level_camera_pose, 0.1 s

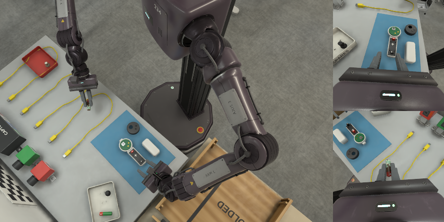R -332 1077 455, 8 77 -64, -99 -1 -13, 13. L -84 1120 190, -57 66 49, 65 0 76, 41. Base. Camera 2033, 1 93 36, 100 -1 0
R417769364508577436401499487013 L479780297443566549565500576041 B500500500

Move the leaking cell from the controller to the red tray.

R407769373500577436400499499000 L475777293439568540554499584032
